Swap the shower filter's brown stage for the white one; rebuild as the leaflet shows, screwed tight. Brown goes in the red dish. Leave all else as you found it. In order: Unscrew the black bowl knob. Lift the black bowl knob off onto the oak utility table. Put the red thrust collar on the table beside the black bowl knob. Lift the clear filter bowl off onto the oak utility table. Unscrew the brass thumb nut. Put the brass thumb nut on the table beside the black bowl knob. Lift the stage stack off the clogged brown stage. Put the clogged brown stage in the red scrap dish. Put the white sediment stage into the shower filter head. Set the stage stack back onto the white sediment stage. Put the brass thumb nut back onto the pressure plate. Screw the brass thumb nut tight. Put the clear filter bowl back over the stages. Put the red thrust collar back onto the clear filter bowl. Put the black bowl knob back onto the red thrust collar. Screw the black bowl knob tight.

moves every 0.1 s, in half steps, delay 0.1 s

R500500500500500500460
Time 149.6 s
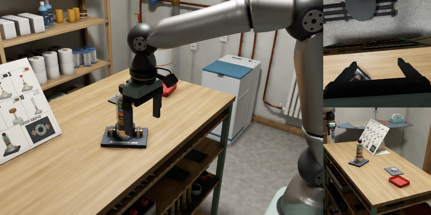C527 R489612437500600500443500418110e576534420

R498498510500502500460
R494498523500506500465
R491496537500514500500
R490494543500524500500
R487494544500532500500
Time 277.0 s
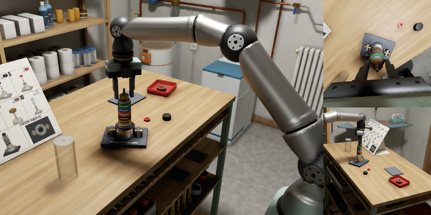C527 R470621499500600500590500543042e552561462

R500500500500538500460
R500500500500574500500
R500500500500598500500
R500500500500608500500
R498500500500610500500
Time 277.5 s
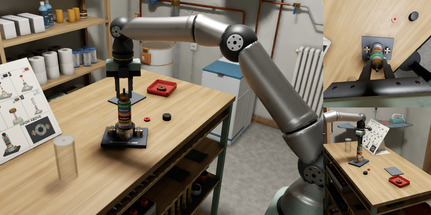C527 R470621499500600500600500503029e551560460

R498500500500610500500
R498500500500608500500
R498500500500608500500
R496500501500610500500
R496500501500610500500
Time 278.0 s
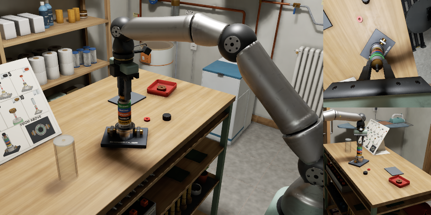C527 R470621499500600500552500415029e549559456

R496500501500608500500
R496500501500608500500
R495500503500610500500
R495500503500610500500
R495500503502608500500
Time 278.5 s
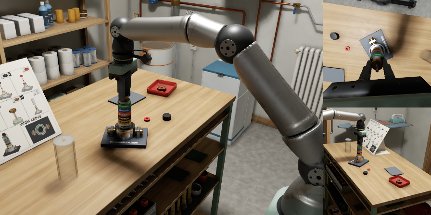C527 R470621499500600500452500412029e546559451

R497500503502608500500
R497500505502610500500
R497500505502610500500
R499500506502608500500
R499500506502608500500
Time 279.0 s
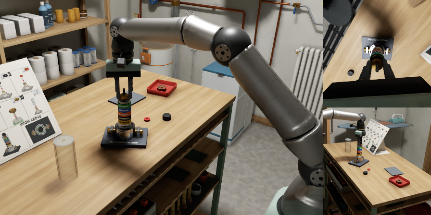C527 R470621499500600499400500498029e543559447

R499500506502610500500
R499500504502610500500
R501500504500608500500
R501500504500610498500
R501500504500606498500
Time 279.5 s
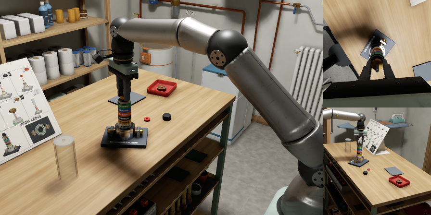C527 R469622499499600499447500585029e540560443

R501500502500586500500
R501500502500562500500
R501500502500534498500
hold
hold
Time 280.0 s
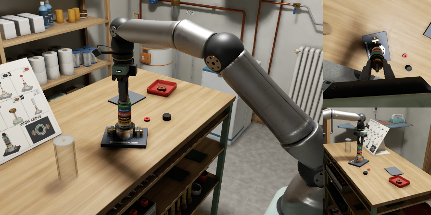C527 R469622499500600500514500599029e538561440

R501500502500476500513
R501500502500448500500
R501500502500422500500
R500500498500402500500
R500500500500392500500
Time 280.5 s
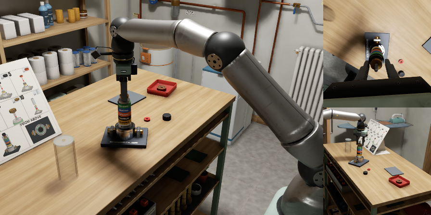C527 R470622499500600500479500598042e539560442

R500500500500390500500
R500500500500392500500
R500500498500392500500
R500500500500392500500
R500500500500392500500
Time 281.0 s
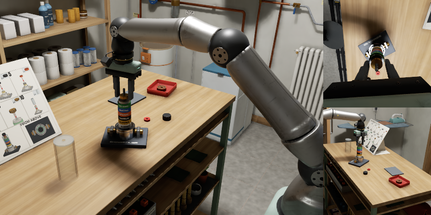C527 R470622499500600500405500532042e542559446

R500500500500390500500
R500500500500390500500
R500500500500392500500
R500500500500392500500
R500500500500392500500
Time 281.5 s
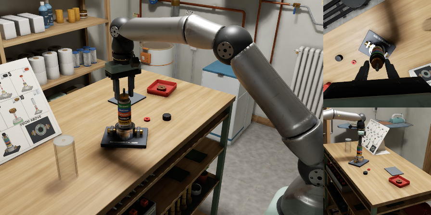C527 R470622499500600500425500434042e545559450

R500500500500392500500
R500502500500392500500
R500502500500390500500
R500500500500392500500
R500500500500392500500
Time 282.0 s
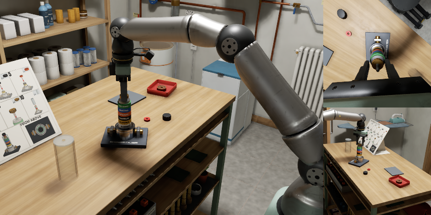C527 R470622499500600500520500402042e548559454

R500500500500390500500
R500500500500390500500
R500500500500392500500
R500500500500392500500
R500500500500392500500
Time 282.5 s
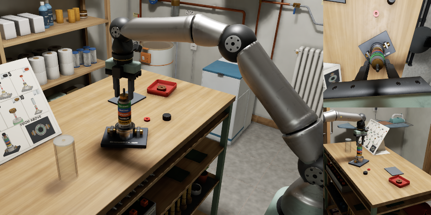C527 R470622499500600500595500469042e550560459

R500500500500394500500
R500500500500414500500
R500500500500444500460
R500500500500492502460
R500500500500538502461
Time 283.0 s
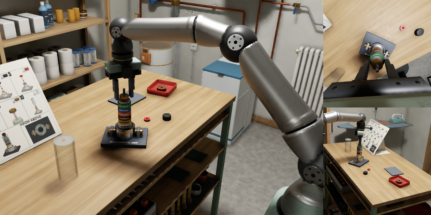C527 R470622499500600500586500550040e552561462

R500500500500574500500
R500500500500598500500
R500500500500608500500
R498500500500610500500
R498500500500610500500
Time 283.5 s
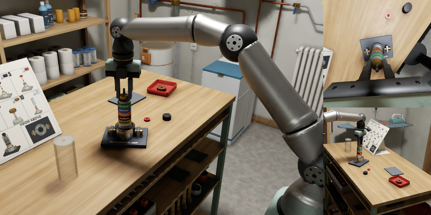C527 R470622499500600500598500482029e551560459

R498500500500608500500
R498500501500608500500
R498500501500608500500
R498500501500610500500
R496500501500610500500
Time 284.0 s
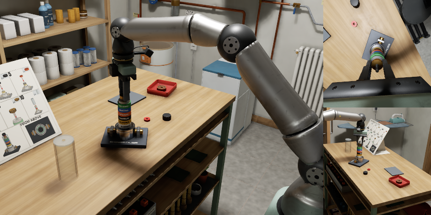C527 R470622499500600500534500406029e549559455

R496500501500608500500
R497500503500608500500
R497500503500610500500
R497500503500610500500
R497500503502608500500
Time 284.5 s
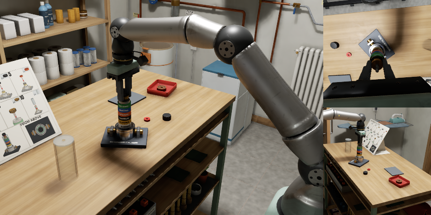C527 R470622499500600500435500424029e546559450

R497500503502608500500
R497500503502610500500
R499500504502610500500
R499500504500608500500
R499500504500608500500
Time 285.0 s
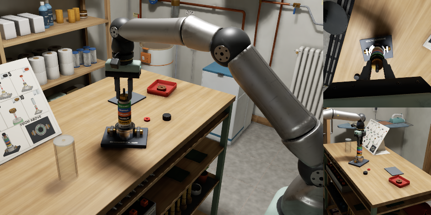C527 R470622499500600500402500518029e543559446

R499500504500610498500
R499500504500610498500
R501500504500608498500
R501500504500604498500
R501500502500586498500
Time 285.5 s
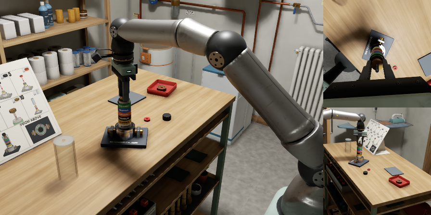C527 R470622499500600500466500594029e540560442

R501500502500562500500
R501500502500534500500
hold
hold
R501500502500476500513
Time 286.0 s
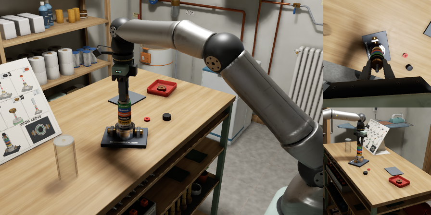C527 R469622499500600500515500599029e538561440

R501500502500448500500
R501500502500422500500
R498500500500402500500
R500500500500392500500
R500500500500392500500
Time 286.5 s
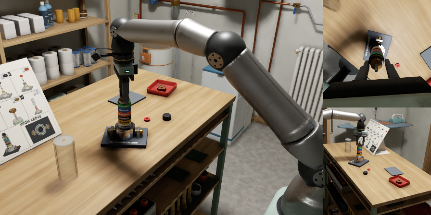C527 R470622499500600500460500592042e540560442

R500500500500392500500
R500500500500392500500
R500500498500390500500
R500500500500392500500
R500500500500392500500
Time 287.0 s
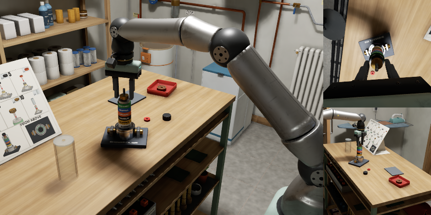C527 R470622499500600500401500511042e543559446

R500500500500392500500
R500500500500392500500
R500500500500392500500
R500500500500390500500
R500500500500390500500
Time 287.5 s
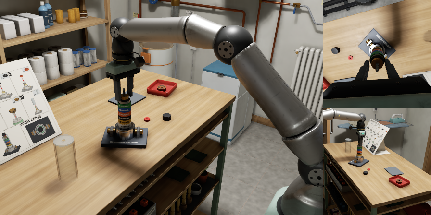C527 R470622499500600500440500420042e546559451

R500500500500392500500
R500500500500392500500
R500500500500392500500
R500502500500390500500
R500500500500390500500
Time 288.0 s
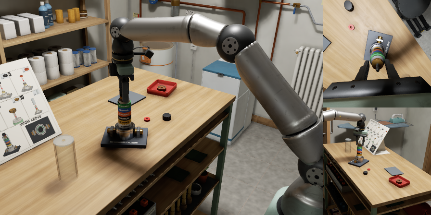C527 R470622499500600500540500408042e549559455

R500500500500392500500
R500500500500392500500
R500500500500390500500
R500500500500392500500
R500500500500396500500
